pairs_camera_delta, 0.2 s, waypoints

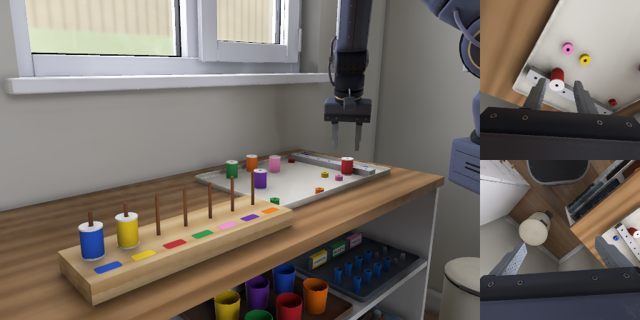R 602 -222 928, 0 97 23, -100 2 -8, 110. L 278 -40 1018, 8 89 46, -95 -7 31, 44. Base. Camera 289, 0 -97 -23

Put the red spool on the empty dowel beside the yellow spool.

R: position x=+0 y=+0 z=+0 rotation rx=+0.0 ry=+0.0 rz=+0.1 | L: position x=+12 y=+4 z=+26 rotation rx=+0.4 ry=+4.9 rz=+0.8 | base forward=+0 left=+0 turn_left=+0.0
